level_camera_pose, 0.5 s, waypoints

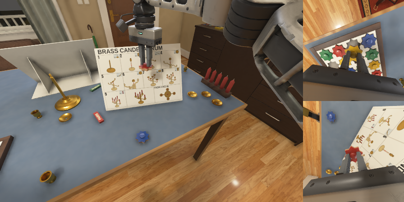R -22 197 448, 0 100 0, -81 0 59, 20. L -732 362 59, 0 100 0, 11 0 99, 20. Base. Camera 446, 0 67 74, 100 0 0
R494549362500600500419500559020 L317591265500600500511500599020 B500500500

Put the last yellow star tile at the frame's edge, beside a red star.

R494549362500600500419500559000 L315595264499600500510500599000
